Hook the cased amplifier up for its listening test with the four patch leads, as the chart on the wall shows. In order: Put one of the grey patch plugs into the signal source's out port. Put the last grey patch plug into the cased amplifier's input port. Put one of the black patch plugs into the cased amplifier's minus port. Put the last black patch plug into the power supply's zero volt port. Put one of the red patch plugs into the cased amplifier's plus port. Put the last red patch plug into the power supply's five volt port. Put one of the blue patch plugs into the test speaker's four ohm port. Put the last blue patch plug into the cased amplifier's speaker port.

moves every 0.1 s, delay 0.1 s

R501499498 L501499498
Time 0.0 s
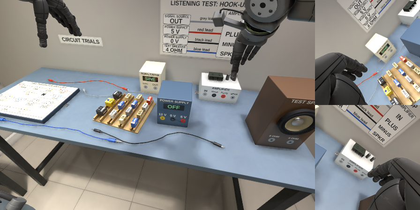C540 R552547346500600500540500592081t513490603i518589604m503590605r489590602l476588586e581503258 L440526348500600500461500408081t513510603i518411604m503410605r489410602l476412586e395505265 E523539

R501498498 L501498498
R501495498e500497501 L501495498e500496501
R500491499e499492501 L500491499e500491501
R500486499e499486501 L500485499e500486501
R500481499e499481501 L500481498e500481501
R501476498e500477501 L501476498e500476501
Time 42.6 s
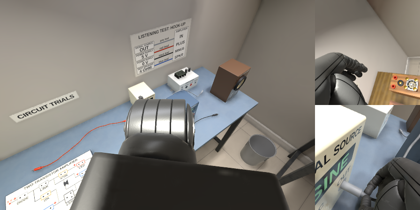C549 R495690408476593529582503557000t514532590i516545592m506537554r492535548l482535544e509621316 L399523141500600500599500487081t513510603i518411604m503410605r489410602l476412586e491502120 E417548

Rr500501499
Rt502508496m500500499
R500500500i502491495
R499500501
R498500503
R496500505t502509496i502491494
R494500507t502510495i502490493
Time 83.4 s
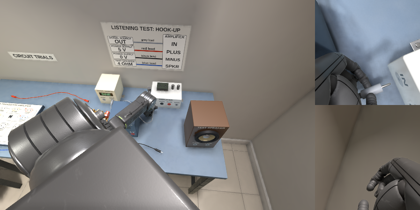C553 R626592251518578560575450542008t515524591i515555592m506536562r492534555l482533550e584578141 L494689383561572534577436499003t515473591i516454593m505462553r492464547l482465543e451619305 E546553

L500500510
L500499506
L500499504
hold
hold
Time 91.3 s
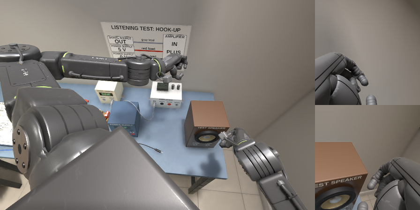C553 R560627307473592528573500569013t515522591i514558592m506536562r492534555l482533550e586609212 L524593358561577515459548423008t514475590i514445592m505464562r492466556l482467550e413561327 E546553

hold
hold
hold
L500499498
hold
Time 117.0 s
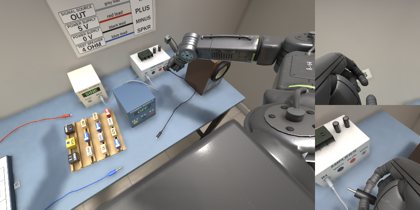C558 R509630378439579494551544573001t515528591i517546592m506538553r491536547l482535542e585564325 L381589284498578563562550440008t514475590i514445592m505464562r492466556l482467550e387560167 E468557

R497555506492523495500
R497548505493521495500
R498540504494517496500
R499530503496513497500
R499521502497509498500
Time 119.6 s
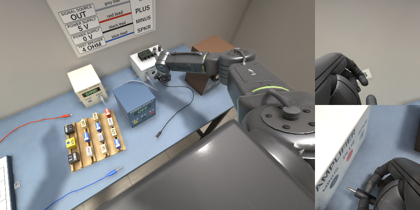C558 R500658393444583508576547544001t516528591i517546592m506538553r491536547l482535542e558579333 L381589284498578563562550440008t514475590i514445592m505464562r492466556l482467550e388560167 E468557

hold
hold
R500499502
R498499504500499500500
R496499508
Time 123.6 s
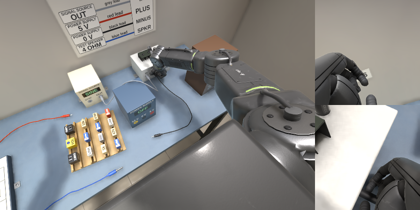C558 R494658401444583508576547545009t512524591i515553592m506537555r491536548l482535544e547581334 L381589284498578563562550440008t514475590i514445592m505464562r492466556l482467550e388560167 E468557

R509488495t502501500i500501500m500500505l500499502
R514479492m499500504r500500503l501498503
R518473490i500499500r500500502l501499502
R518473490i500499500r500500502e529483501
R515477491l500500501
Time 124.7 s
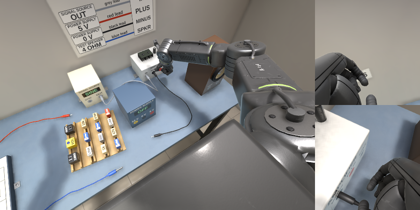C558 R502646396444583507576547545009t514524590i514555592m505536562r492534555l482533550e561574334 L381589284498578563562550440008t514475590i514445592m505464562r492466556l482467550e388560167 E468557

R501500492501497500500t500497500i500503500
R501500485502494499500
R502501472505488499500
R503502461507484499500
R504504447509478499500
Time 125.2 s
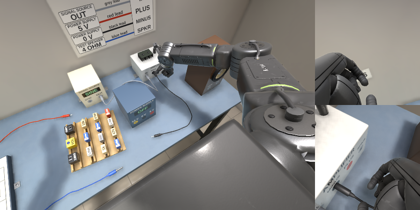C558 R502647391445583506572544553013t514522590i514558592m505536562r492534555l482533550e565573333 L381589284498578563562550440008t514475590i514445592m505464562r492466556l482467550e388560167 E468557

R505505437511474498500
R505506430512470498500
R505506427512469498500e533494483
R505506425512468498500
R504505425512468498500
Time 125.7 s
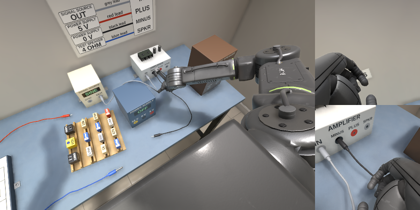C558 R504650361447585498542529586013t514522590i514558592m505536562r492534555l482533550e582572325 L381590284498578563562550440008t514475590i514445592m505464562r492466556l482467550e387560167 E468557

R504506425512469498500
R504505426513469498500
R505505426513469498500
R505505428512469498500
R504505436511473499500e508505491
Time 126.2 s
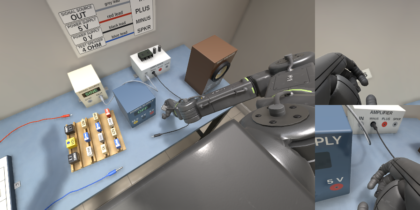C558 R506652333453588492504512599013t514522590i514558592m505536562r492534555l482533550e589573319 L381590284498578563562550440008t514475590i514445592m505464562r492466556l482467550e387560168 E468557

R503504445509477499500
R502503458507482499500
R502502470505487499500
R502501483
R501500492
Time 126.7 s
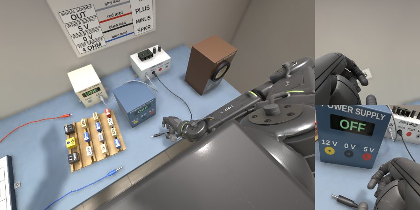C558 R507653313458590489475500597013t514522590i514558592m505536562r492534555l482533550e592575316 L381589284498578563562550440008t514475590i514445592m505464562r492466556l482467550e387560168 E468557

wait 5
R501500500
hold
hold
R498503500500499500500
R494507501
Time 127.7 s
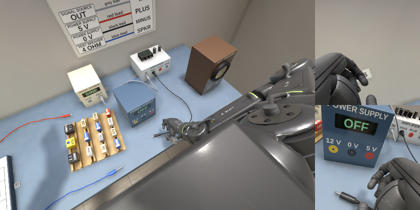C558 R507653312458590489475500597013t514522590i514558592m505536562r492534555l482533550e592575316 L381589284498578563562550440008t514475590i514445592m505464562r492466556l482467550e387560168 E468557

R488513503
R484518504
R483521504
R484522503
R489520501
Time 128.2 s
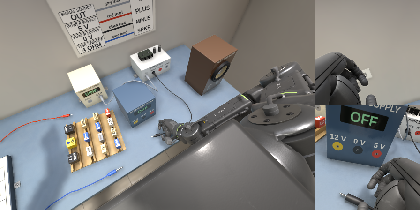C558 R501660314458590488474500596013t514522590i514558592m505536562r492534555l482533550e585582318 L381589284498578563562550440008t514475590i514445592m505464562r492466556l482467550e387560168 E468557

R494517500
R498513500
R501509500
R501505500
hold
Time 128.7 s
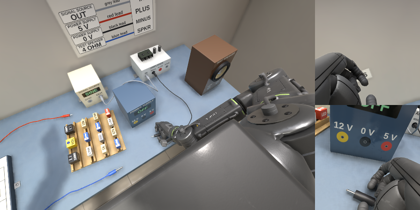C558 R499667314458590488474500597013t514522590i514558592m505536562r492534555l482533550e583586317 L381589284498578563562550440008t514475590i514445592m505464562r492466556l482467550e387560168 E468557

hold
hold
hold
hold
R501500499500499500500t500505500i500495500
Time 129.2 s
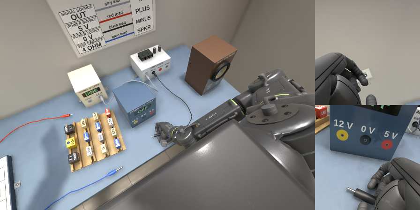C558 R499667314458590488474500597013t514522590i514558592m505536562r492534555l482533550e583586317 L381589284498578563562550440008t514475590i514445592m505464562r492466556l482467550e387560168 E468557

R500501498
Ri500495500
Ri501495500
Ri501495500
Rt500501500i501495500
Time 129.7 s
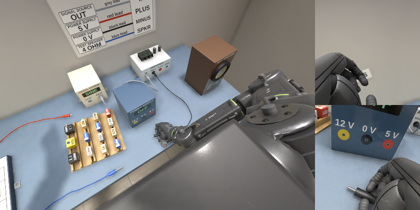C558 R499667314458590488473500596005t514526590i515552592m505536562r492534555l482533550e582586317 L381589284498578563562550440008t514475590i514445592m505464562r492466556l482467550e387560168 E468557

Rt500497500i500495500
Rt500498500i500499500
Rt500503499i500497498r500500499l500500499
R501500499t501508497i501493496m501500498r500500497l500500498
Ri501494496m501500497l501500498
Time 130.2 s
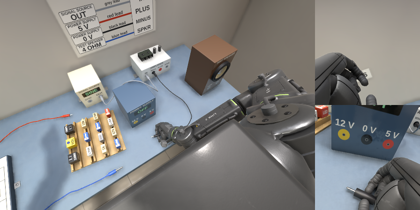C558 R499667314458590488473500596003t515526590i515548591m505536562r492534555l482533550e582586317 L381589284498578563562550440008t514475590i514445592m505464562r492466556l482467550e387560168 E468557

Rt500507497i501493496l501500498
Rt500504499i501496498m500500497r500500498l501500498
Rr500500498l500500498
Rm500500497r500500498l500500498
Rr500500498l500500498
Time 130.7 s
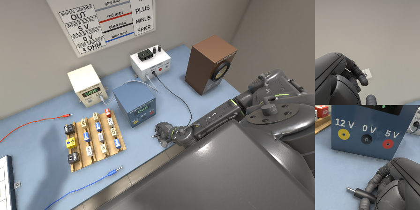C558 R499667314458590488473500596002t514527590i516547591m506536557r492534551l482533546e582586317 L381589284498578563562550440008t514475590i514445592m505464562r492466556l482467550e387560168 E468557

hold
Rm500500498r500500498l500501498
R501498500
R501496500
R500492499499501501500m500501499r500501499l500501499
R500489499497503502500
R500487499494507503500e502493503
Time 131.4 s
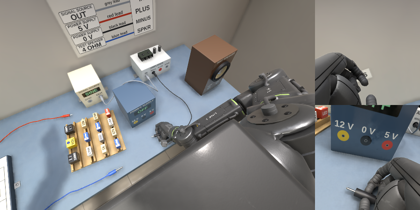C558 R499666314458590488474501596002t514527590i516547591m506537554r492534548l482535543e583585317 L381589284498578563562550440008t514475590i514445592m505464562r492466556l482467550e387560168 E468557

R500486500490511504500
R500487499486515505500m500501499r500501499
R500489499483519507500
R500491499480522508500
R500493499478524509500t501506498i500495498r499501500
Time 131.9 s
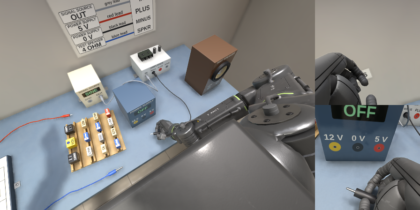C558 R498661313450585482489514598003t514527590i516547591m506538553r492535547l482535543e584583318 L381589284498578563562550440008t514475590i514445592m505464562r492466556l482467550e387560168 E468557

R499494499477525509500t501507497i501494497
R499495498477525509500t501508496i501493496
R499495497477525508500t502509496i502491496
R499494497477525508500t502510496i502491495e508502492
R499494497477525509500t501506498i501494497e510505488
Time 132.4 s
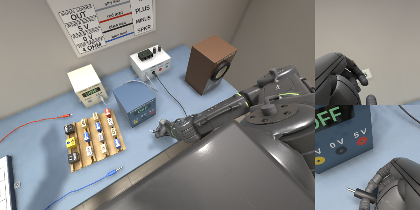C558 R497657313431569478522549584002t515528590i516547592m506538553r491536547l482535543e587582316 L381589284498578563562550440008t514475590i514445592m505464562r492466556l482467550e387560168 E468557

R500494497477526509500t501507497i500493496e511506486
R500494498478525509500t501508496i500492495e512508483
R499494497478525509500t502510495i501491494e513513476
R499495497479523508500i502490494e513516472
R500496497482520507500e512517471
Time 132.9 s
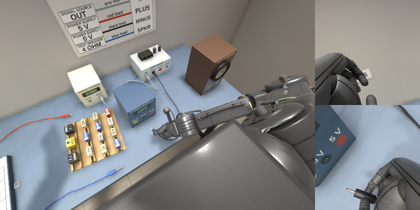C558 R496655312417554485538574555002t514528590i515547591m506538553r491536547l482535543e591585311 L381589284498578563562550440008t514475590i514445592m505464562r492466556l482467550e387560168 E468557

R500496498486516506500e509514475
R500497499490512505500e506511480
R500498500493508503500t501511495i502489494
Rt501510496i501491495
Rt501506498i501494497
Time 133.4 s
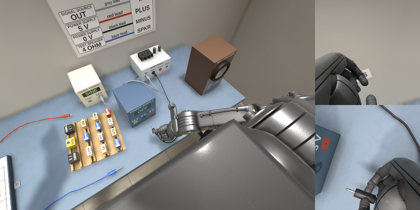C558 R495653312411545495542586529002t515528590i516547591m506538553r491536547l482535543e594590301 L381589284498578563562550440008t514475590i514445592m505464562r492466556l482467550e387560168 E468557

R501499500500501500500t501505498
R501499499i501494497
hold
hold
hold
L500500499
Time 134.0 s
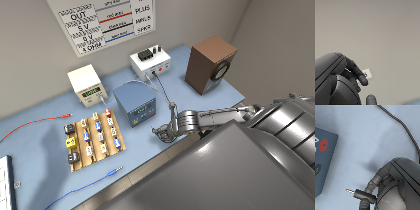C558 R495653312411545496542587527002t514527590i515547592m506538553r491536547l482535543e595591301 L381589284498578563562550440008t514475590i514445592m505464562r492466556l482467550e387560168 E468557

L498502498
L495506498500499499500e502507498
L492510497499498498500e504514497
L490514498499498497500e505519498
L490518499499499496500e506523500
L492522502500500496500e507529502
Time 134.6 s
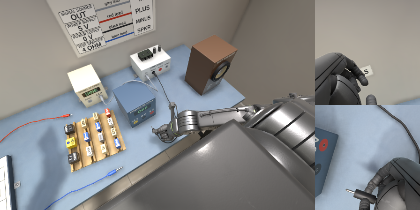C558 R495653312411545496542587527002t514527590i515547592m506538553r491536547l482535543e595591301 L378593283498578562564548441008t514475590i514445592m505464562r492466556l482467550e388563167 E468557

L495526507500501495500e506533507
L501528515501504494500e506538513
L510530525502507493500e504540522
L520529535503510493500e503542530
L531527546503514494500e501541540
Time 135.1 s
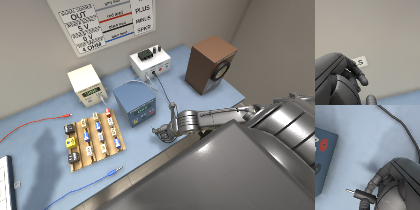C558 R495653312411545496542587527002t514527590i515547592m506538553r491536547l482535543e595591301 L378605289508578563566543438008t514475590i514445592m505464562r492466556l482467550e391581173 E468557

L543522557504518496500e499538550
L555516566505522499500e497532561
L566508571506525502500e495524569
L575500573506528505500
L581493571506530510500
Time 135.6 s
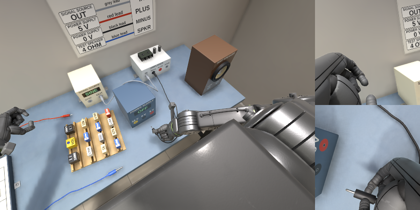C558 R495653312411545496542587527002t514527590i515547592m506538553r491536547l482535543e595591301 L396613312527574562550544426008t514475590i514445592m505464562r492466556l482467550e391593192 E468557

L584489566507531514500e494491583
L583486559507531519500
L578486551507530522500
L569487542506528526500
L557490535506526528500
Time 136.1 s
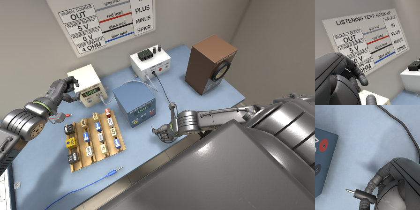C558 R495653312411545496542587527002t514527590i515547592m506538553r491536547l482535543e595591300 L430609339537575554505557418008t514475590i514445592m505464562r492466556l482467550e389590226 E468557

L545492529506523529500e503447560
L532493524506520529500
L521494520506516528500
L511494516505513526500
L505495513504510523500
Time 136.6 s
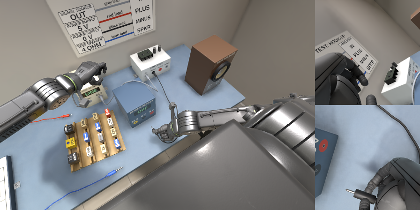C558 R495653311411545496542587527002t514527590i515547592m506538553r491536547l482535543e595590300 L449607353519583552452554431008t514475590i514445592m505464562r492466556l482467550e391567252 E468557

L500495511503508519500
L498495508503506514500
L497496505502503509500
L498497501501502505500
hold
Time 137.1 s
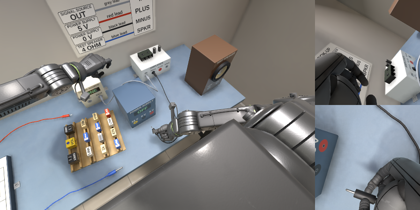C558 R495653311411545496542587527002t514527590i515547592m506538553r491536547l482535543e595590300 L448605357506584554434544439008t514475590i514445592m505464562r492466556l482467550e394557258 E468557

hold
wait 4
L499500498
hold
hold
hold
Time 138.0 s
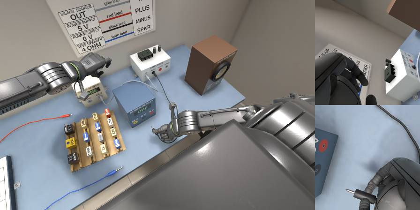C558 R495653311411545496542587527002t514527590i515547592m506538553r491536547l482535543e595590300 L448605357504584554433543439008t514475590i514445592m505464562r492466556l482467550e394555259 E468557

L500502498t500503500i500498500
L500504498t499508501i499493500
L499506498t499513501i499488500
L499507498501499500500t498514503i498484504
L499507498t499515509i499483511
L500508498t499515512i499482512
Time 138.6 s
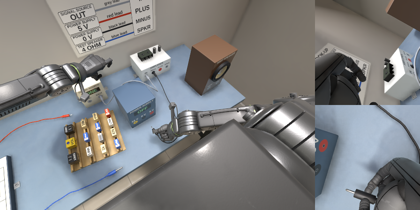C558 R495653311411545496542587527002t514527590i515547592m506538553r491536547l482535543e595590300 L448607357504584554433543439026t513487592i513433593m505463562r492466556l482467550e394557258 E468557

L499508499t502518509i500484507
L500510499t501514503
L500512499t500507500
L500514499t499503499
L499515499
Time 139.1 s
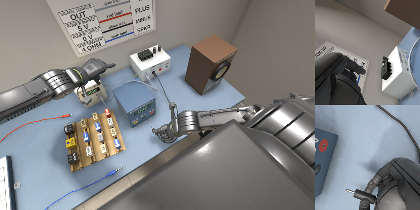C558 R495653311411545496542587527002t514527590i515547592m506538553r491536547l482535543e595590300 L448611357504584555434543439059t514510603i512412604m505463562r492466556l482467550e394562258 E468557

L499515499
L500516499
L500516499
L499514499
L499512499
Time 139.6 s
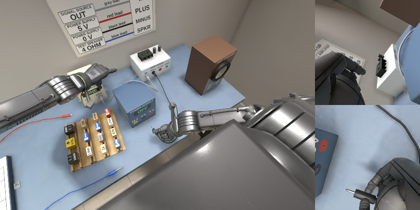C558 R495653311411545496542587527002t514527590i515547592m506538553r491536547l482535543e595590300 L448618357504584555434543439060t513511603i512413604m505463562r492466556l482467550e396567258 E468557

L499510499
L500509499
L500508499
L500507499
L499507499
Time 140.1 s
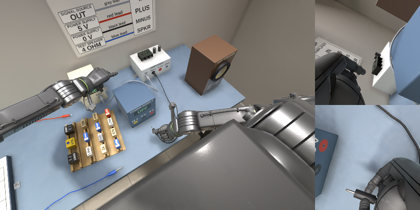C558 R495653311411545496542587527002t514527590i515547592m506538553r491536547l482535543e595590300 L447623358504584555434543439060t513511603i512412604m505463562r492466556l482467550e397570258 E468557

L500507498
hold
L500502498
hold
hold
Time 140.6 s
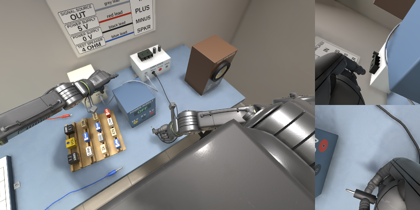C558 R495653311411545496542587527002t514527590i515547592m506538553r491536547l482535543e595590300 L447625358504584555434543439060t513511603i512412604m505463562r492466556l482467550e398572258 E468557

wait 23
R497502504e497506498 L500502499
R493504509499501499500e493511497 L500506499
R489507516498501499500e487518496 L500512499
R486509521497502498500e483521497 L500516499
R486509520e482521497 L501519498
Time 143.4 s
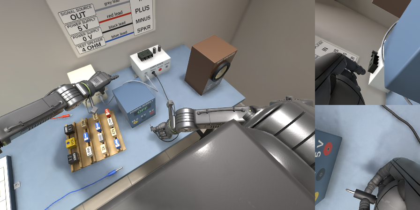C558 R492655316411546496543587525002t514527590i515547592m506538553r491536547l482535543e591595299 L447629358504584555434543439060t513511603i512412604m505463562r492466556l482467550e399574259 E468557

R488507516498502498500e484517498 L501519497
R493504509499501499500e490511499 L502517497
L502515496
R499500501 L501512497
L501508497
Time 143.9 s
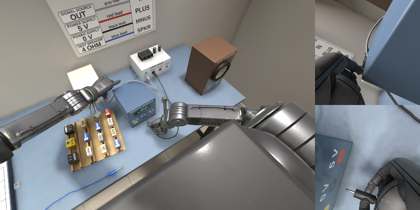C558 R489657321412547496545587523002t514527590i515547592m506538553r491536547l482535543e588599298 L448636357504584555434543439060t513511603i512412604m505463562r492466556l482467550e401579258 E468557

L500504498
hold
hold
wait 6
R498500500
R496500503e495506497
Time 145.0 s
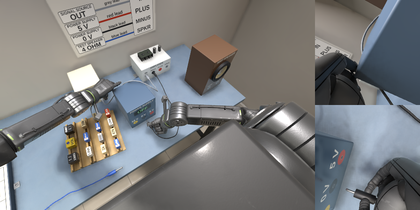C558 R489657321412547496545587523002t514527590i515547592m506538553r491536547l482535543e588599298 L448637357504584555434543439060t513511603i512412604m505463562r492466556l482467550e402580258 E468557

R494500506e492509497
R493499508499499499500e490510497
R493499508e490508500
R493499507e491505502
R496500504
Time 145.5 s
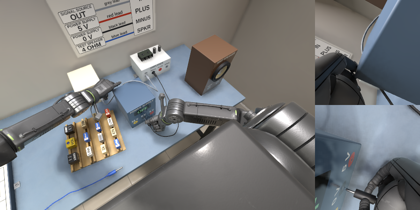C558 R487657324412547495545586522002t514527590i515547592m506538553r491536547l482535543e585602298 L448637357504584555434543439060t513511603i512412604m505463562r492466556l482467550e402580258 E468557

R497500502
hold
R499499500
hold
hold
